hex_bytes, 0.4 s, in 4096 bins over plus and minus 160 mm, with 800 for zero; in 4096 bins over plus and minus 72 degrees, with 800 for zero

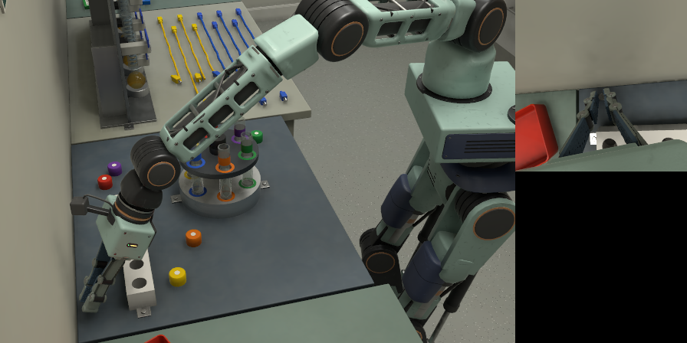R -291 814 739, -45 87 -21, -41 0 91, 13. Camera 853, 0 59 80, 100 1 0

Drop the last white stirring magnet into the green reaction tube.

8178E33DD800800800FF1
